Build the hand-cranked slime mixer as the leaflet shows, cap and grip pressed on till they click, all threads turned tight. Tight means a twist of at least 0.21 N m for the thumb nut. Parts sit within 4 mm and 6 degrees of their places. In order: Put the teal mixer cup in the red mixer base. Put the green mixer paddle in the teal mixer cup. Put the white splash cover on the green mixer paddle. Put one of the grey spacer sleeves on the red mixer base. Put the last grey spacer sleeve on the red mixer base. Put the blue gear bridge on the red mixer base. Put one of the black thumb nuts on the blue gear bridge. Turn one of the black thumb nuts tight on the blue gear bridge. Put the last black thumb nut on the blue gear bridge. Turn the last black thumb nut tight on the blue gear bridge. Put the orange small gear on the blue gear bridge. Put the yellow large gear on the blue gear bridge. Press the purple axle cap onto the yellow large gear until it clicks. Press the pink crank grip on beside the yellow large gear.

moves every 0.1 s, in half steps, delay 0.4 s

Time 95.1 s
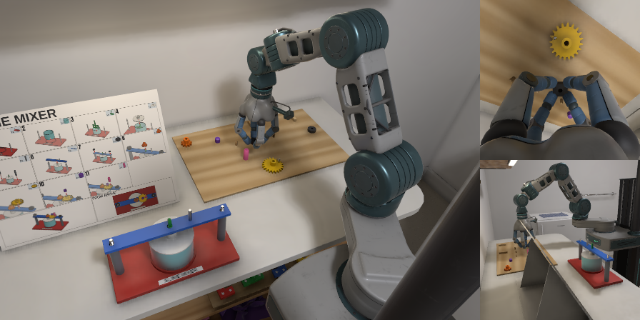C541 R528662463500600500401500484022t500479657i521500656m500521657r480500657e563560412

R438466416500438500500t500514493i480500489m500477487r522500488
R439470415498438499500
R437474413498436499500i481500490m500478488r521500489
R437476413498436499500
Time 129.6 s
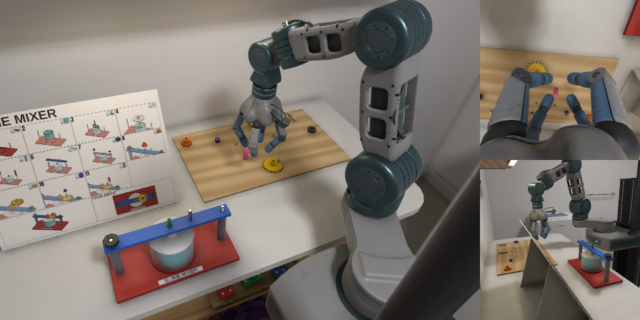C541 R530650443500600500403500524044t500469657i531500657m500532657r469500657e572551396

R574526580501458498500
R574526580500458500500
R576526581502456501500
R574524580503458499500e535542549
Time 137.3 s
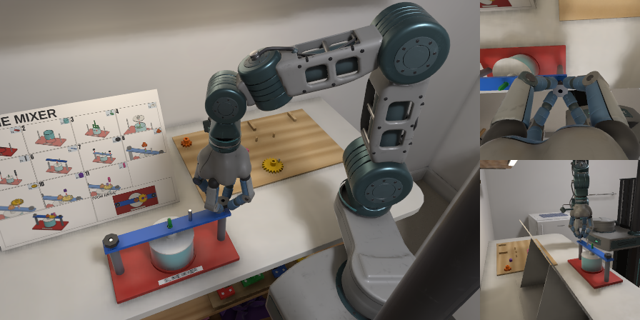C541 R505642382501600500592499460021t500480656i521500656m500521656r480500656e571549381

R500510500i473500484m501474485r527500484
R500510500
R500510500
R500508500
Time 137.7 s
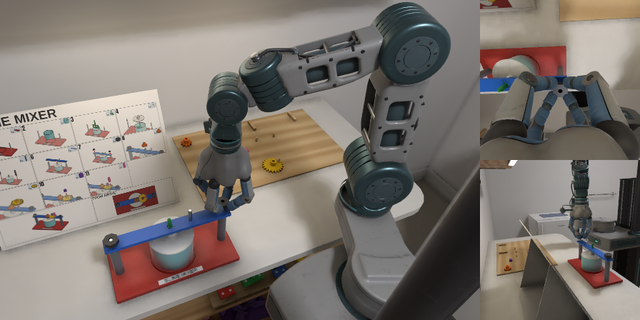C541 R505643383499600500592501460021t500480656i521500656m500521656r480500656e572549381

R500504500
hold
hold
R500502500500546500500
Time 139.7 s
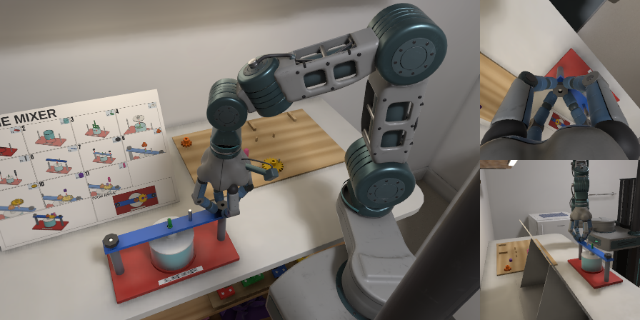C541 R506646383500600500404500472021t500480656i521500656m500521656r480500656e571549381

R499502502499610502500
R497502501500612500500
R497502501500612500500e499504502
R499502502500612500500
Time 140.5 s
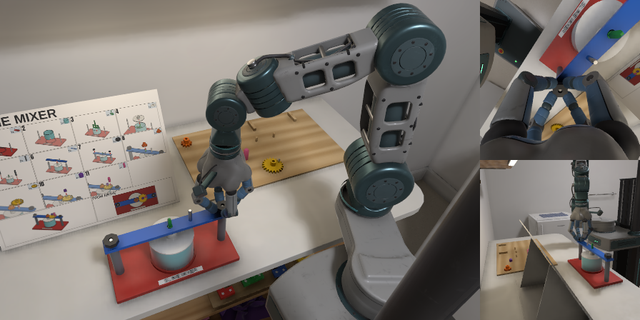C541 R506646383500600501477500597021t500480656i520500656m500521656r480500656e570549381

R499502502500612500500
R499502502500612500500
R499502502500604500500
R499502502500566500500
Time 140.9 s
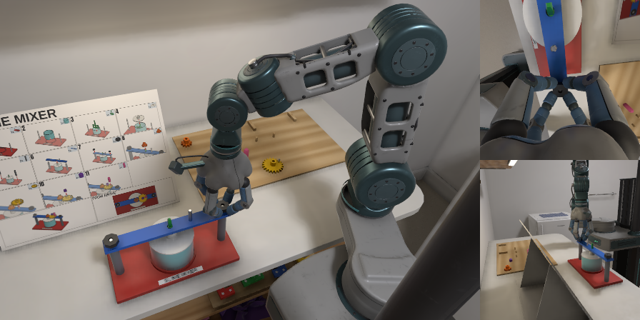C541 R505646383500600500555500583021t500480656i520500656m500521656r480500656e571549381

R499502502500526500500
hold
hold
R500500500500500500500
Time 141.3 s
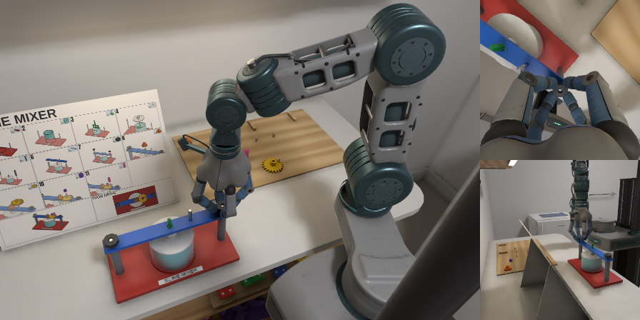C541 R505646383500600500597500523021t500480656i520500656m500521656r480500656e570549381

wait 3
Rt500514493i476499486m501477487r524499486
Rt500506497i489500495m500490495r511500495
Rt500499500i501500500m500501500r499500500
Rt500497500i503500500m500503500r497500500
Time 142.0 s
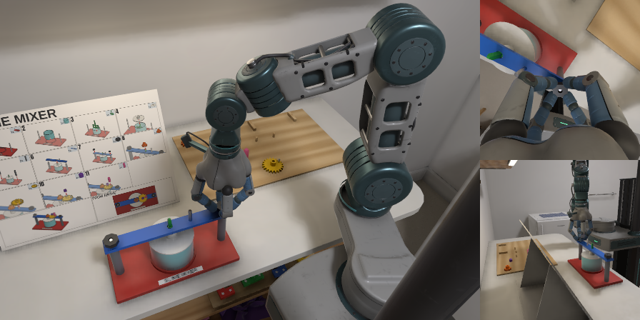C541 R505646383500600500599500517022t500480656i521500656m500521656r480500656e570549381

Rt500496500i504500500m500504500r496500500
hold
Rm500501500r497500500
Rt500498501i502500501m500502501r497500501
Rt500497501i503500501m500502501
Rm500502501r498500501
R499500502500496500500m500502500r498500500
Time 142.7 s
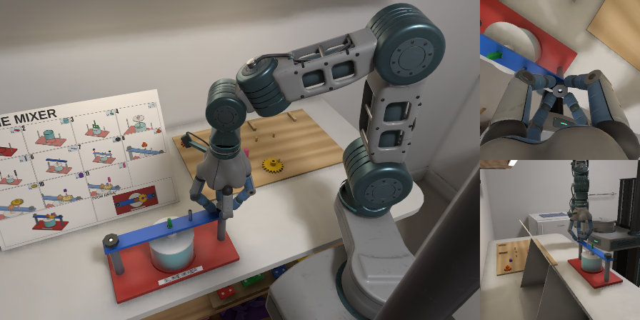C541 R505646383500600500599500517031t500475656i525500656m500525656r476500657e570549381

R499500502500464500500m500502500
R500498500500422500500t500499500r499500500
R501498498500398500500
R502498501500392500500
R502498501500392500500
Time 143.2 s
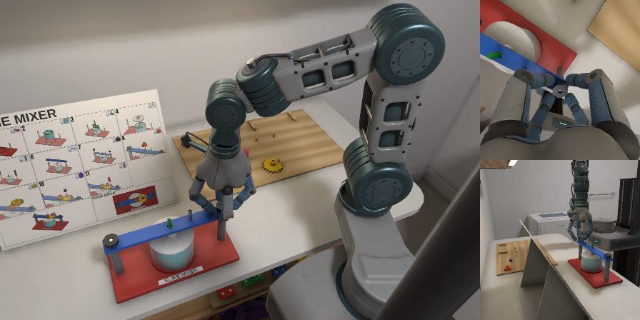C541 R505646383500600500598500521036t500473657i528500657m500527657r472500657e570549381

R500498500500392500500
R500498500500392500500
R500500500500394500500
R500500500500394500500
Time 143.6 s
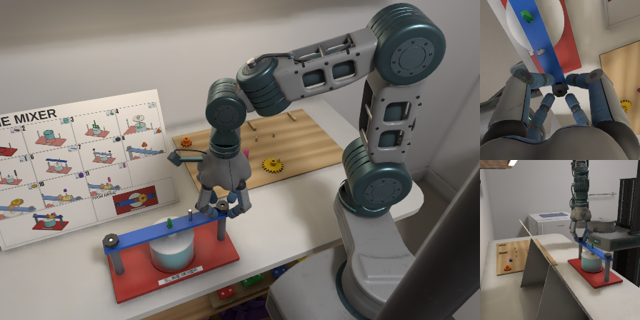C541 R505646383500600500559500580038t500472657i528500657m500529657r472500657e570549381

R500498500500392500500
R500498500500392500500
R500500500500392500500
R500500500500392500500
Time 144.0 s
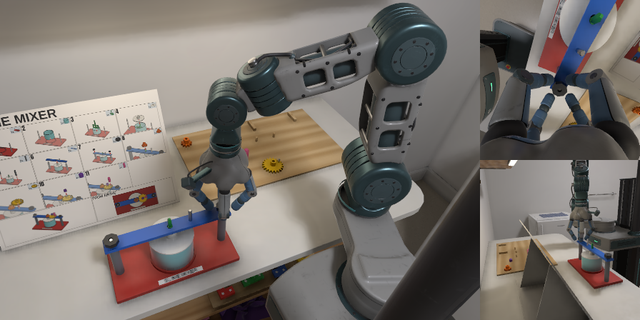C541 R505646383500600500486500599038t500472657i528500657m500529657r472500657e570549381

R500500500500392500500
R500498500501392498500
R500498500501394498500
R500500500500394500500
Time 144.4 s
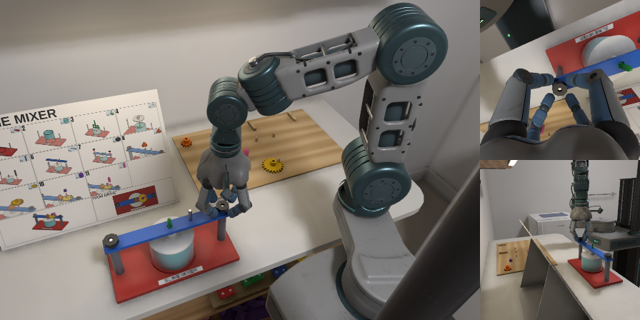C541 R505645383499600500420500559038t500472657i528500657m500529657r472500657e571549381

R502500501500392500500
R502500501500392500500
R500500500500392500500
R500500500500392500500
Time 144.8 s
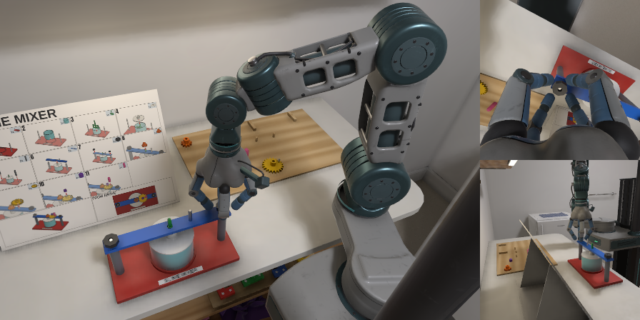C541 R505645383500600500401500485038t500472657i528500657m500529657r472500657e571549381

R500500500502392501500
R501500498502392501500
R501500498500392500500
R500498500500394500500
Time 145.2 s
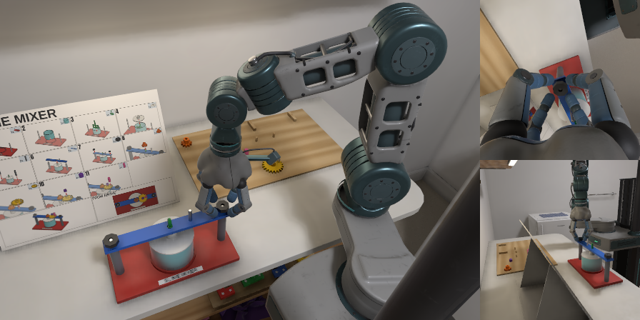C541 R505645383500600499441500420038t500472657i528500657m500529657r472500657e571549381

R500500500500394500500
R500500500502392501500
R500500500502394501500t500502500i497500500m500497500r503500500
R500500500500428500500t500509500i495500500m500490500r505500500
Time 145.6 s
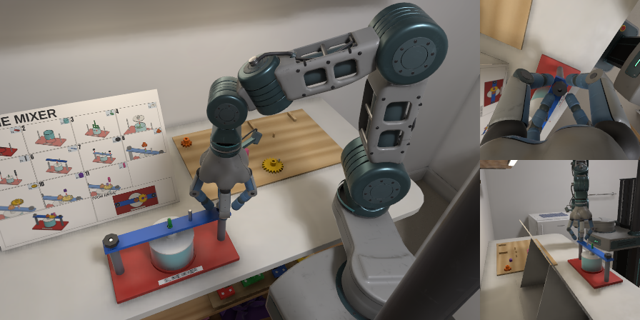C541 R506645383500600500515500401038t500472657i528500657m500529657r472500657e571549381

R500502500500470500500
Rt500504500i495500500m500496500r505500500
R500500500500502500500t500499500i495500500m500501500r505500500
R500500500500536500500t500502499i497500499m500496498r503500499
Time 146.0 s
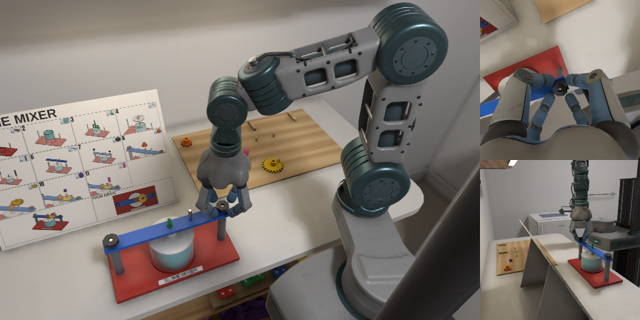C541 R505645383500600500579500438035t500473657i527500657m500527657r473500657e571549381

R500502500500578500500t500511495i487500493m500484492r513500493
R500502500500602500500t500517492i477500487m500474486r523500487
R500500500500608500500t500518491i476500486m500473485r525500486
R500498500500608500500r524500486
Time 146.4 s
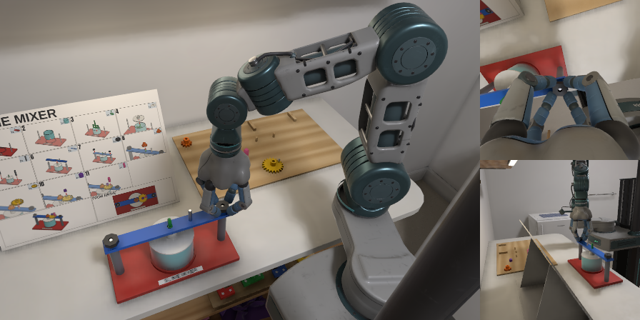C541 R505645383500600500581500441026t500478657i522500658m500523658r478500658e571549381

R500498500500608500500t500516492r523500487
R500500500500608500500m500474486
R500500500500608500500
R500498500500608500500
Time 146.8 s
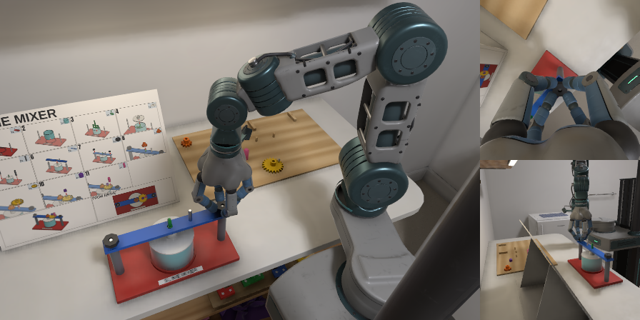C541 R506646383500600500521500402021t500480657i520500656m500521657r479500657e571549381

R500500500498608499500
R500500500498608499500
R500500500500608500500i478500487m500475486r522500487
R500500500500608500500e504506505
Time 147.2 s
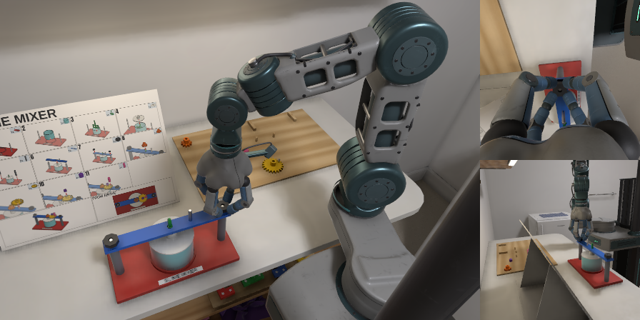C541 R506646383500600500446500416021t500480657i520500656m500520657r479500657e571549381

R499498502500608500500
R502498501499608502500
R499500502500608500500
R499498502500608500500
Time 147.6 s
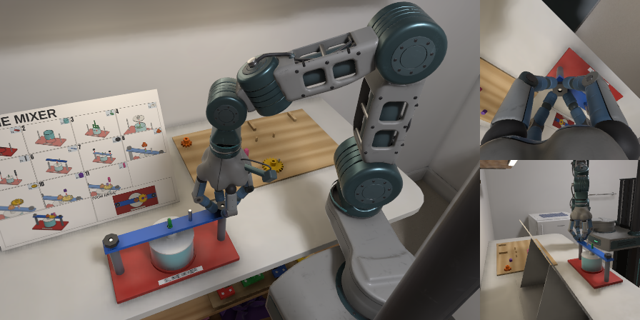C541 R505646383500600500402500479021t500480657i520500656m500520657r479500656e570549380

R500500500500608500500
R502500501500608500500
R502498501500608500500
R502500501500608500500
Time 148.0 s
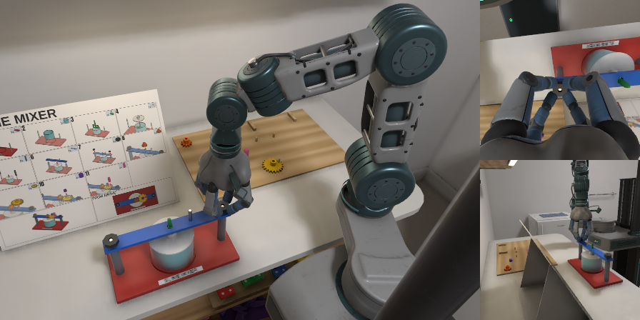C541 R505646383500600500416500554021t500480657i520500656m500520657r479500656e571549381

R502500501500608500500
R502498501500608500500
R502498501500608500500
R502500501500608500500
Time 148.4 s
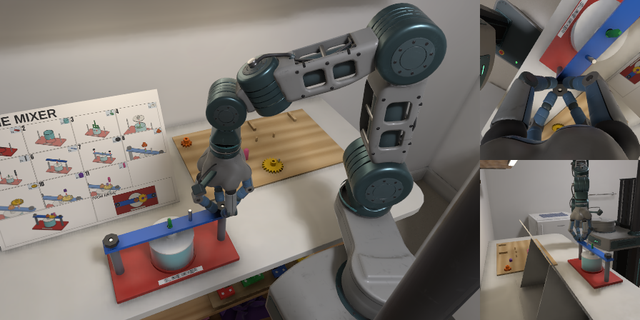C541 R505646383500600500479500598021t500480657i520500656m500520657r479500656e570549381

R502500501500608500500
R502498501500608500500
R502498501500604500500
R502500501500572500500
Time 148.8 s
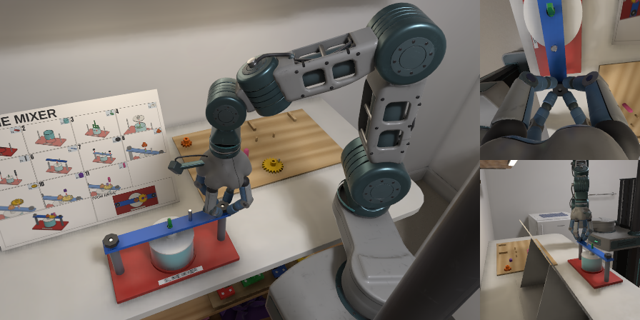C541 R505646383500600500554500584021t500480657i520500656m500520657r479500656e570549381

R502500501500532500500
hold
hold
Rt500514494i481500490m500478489r519500490
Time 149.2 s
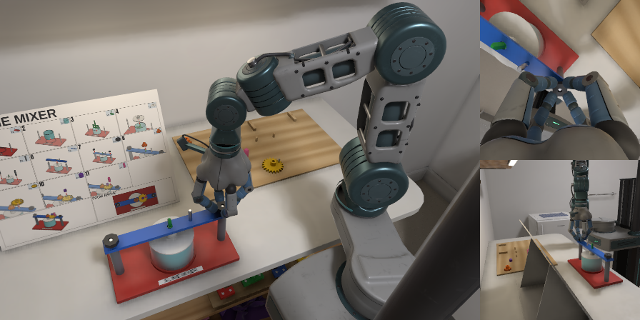C541 R505646383500600500597500524021t500480657i520500656m500520657r479500656e570549381

R500498500t500506497i492500496m500491496r508500496
Rt500499500i501500500m500501500r499500500
Rt500497500i503500500m500503500r497500500
R502498501t500496500i504500500m500504500r496500500
Rt500494500i506500500m500506500r494500500
Rr496500500
hold
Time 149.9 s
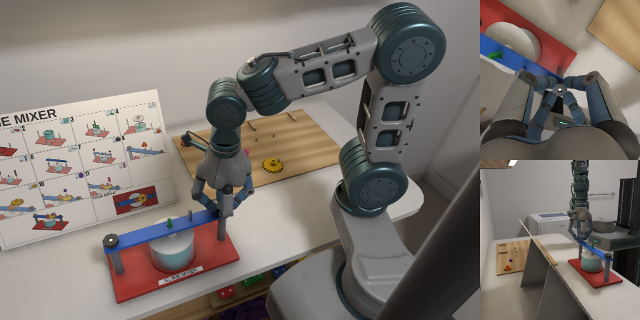C541 R505646383500600500598500517025t500478657i522500657m500522657r478500657e570549381

hold
hold
R500500500500496500500i500500501r499500501
R500498500500464500500
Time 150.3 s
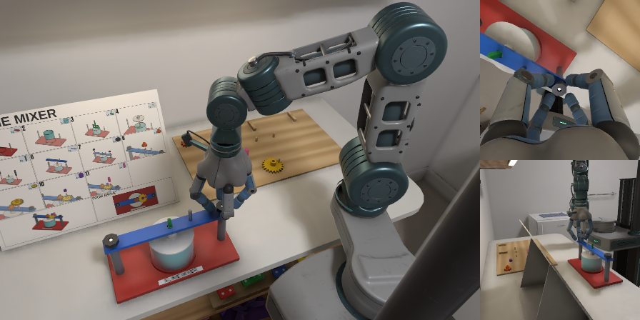C541 R506645383500600500598500518037t500472657i528500657m500528657r472500657e570549381

R500498500500424500500
R500500500500398500500
R500500500500392500500
R500500500500392500500
R500498500500392500500
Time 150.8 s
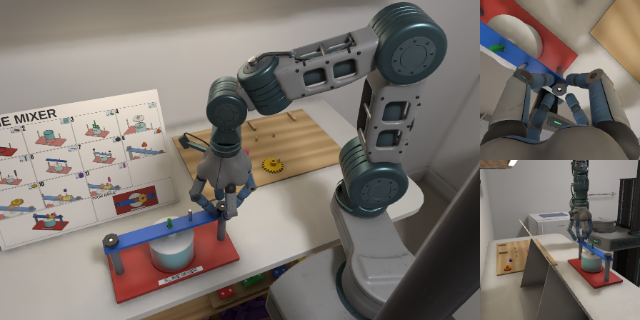C541 R506645383500600500594500535038t500472657i528500658m500529657r471500658e570549381

R500498500500392500500
R500498500500392500500
R500500500500394500500
R500500500500394500500
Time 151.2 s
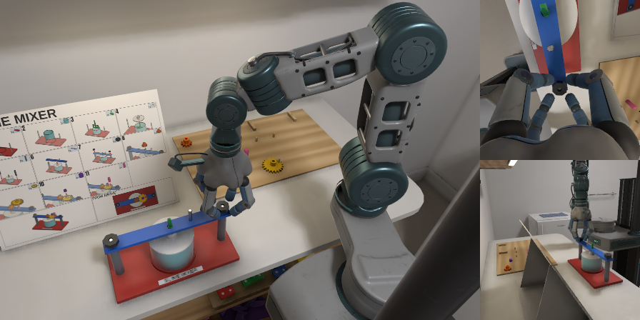C541 R506645383500600500542500591038t500472657i528500658m500529657r471500658e570549381

R500500500500392500500
R500500500500392500500
R500500500500392500500
R500500500500392500500
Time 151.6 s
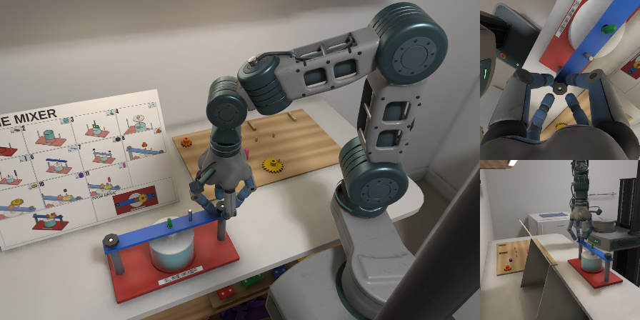C541 R506645383500600500466500594038t500472657i528500658m500529657r471500658e571549381

R500500500500392500500
R500500500500394500500
R500500500500394500500
R500500500500392500500
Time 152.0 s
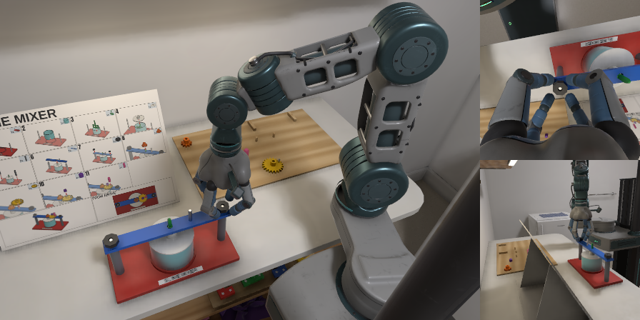C541 R505645383500600500409500542038t500472657i528500658m500529657r471500658e571549381

R500500500500392500500
R500500500502392501500
R500500500502392501500
R501500498500392500500
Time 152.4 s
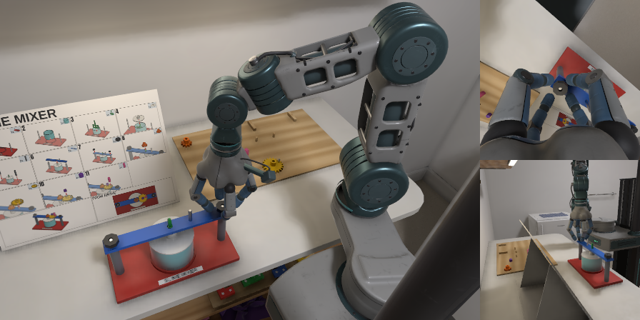C541 R505645383500600499406500466038t500472657i528500658m500529657r471500658e571549381

R500500500501392498500
R500500500502392501500
R500500500502392501500
R500500500500394500500
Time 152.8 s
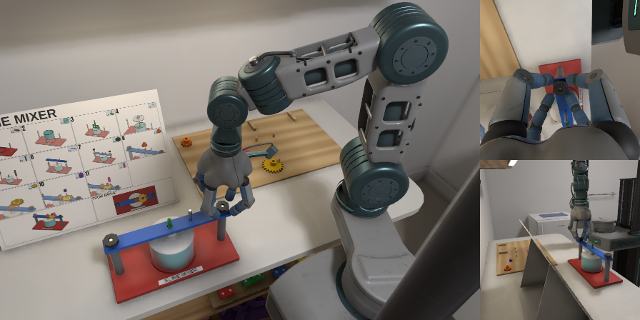C541 R506645383500600500458499409038t500472657i528500658m500529657r471500658e571549381

R500502500500394500500
R500502500500396500500t500502501i496500500m500497500r504500500
R503500499500428500500t500509501i494500500m500495500r506500500
R500500500500468500500t500505500i494500500
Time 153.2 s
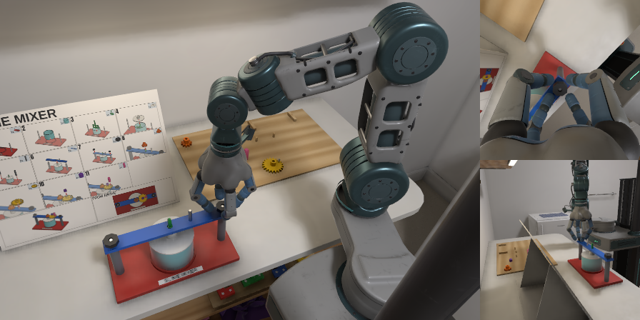C541 R506645383500600500534500406038t500472657i528500658m500529657r471500658e571549381

R500502500t500506500i494500500m500495500r506500500
R500502500500504500500t500501500m500495500r505500500
R500500500500536500500t500502499i497500499m500498499r503500499
R500500500500578500500t500508496i488500494m500490495r512500494
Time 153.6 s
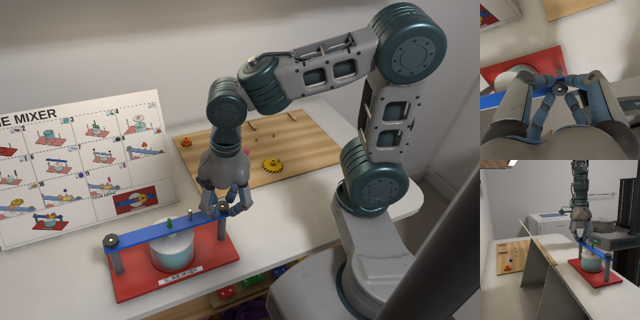C541 R506645383500600500582500443029t500477658i524500658m500525657r475500658e570549381

R500502500500602500500t500513493i480500489m500483491r519500490
R500500500500608500500i481500490
R500500500500608500500t500512494i481500490m500483491r519500490
R500500500500608500500t500513494i480500489m500481490r520500489
